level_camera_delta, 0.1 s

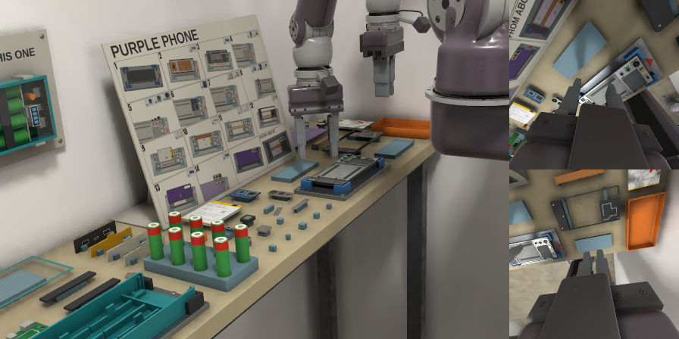R 246 267 1288, 0 100 -1, 56 0 83, 12. L 92 339 1132, 0 100 -5, 100 0 4, 48. Base. Camera 394, -2 31 95, 100 7 0

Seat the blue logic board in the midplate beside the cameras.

R500500500500500500500 L480500482498482499500 B500500500
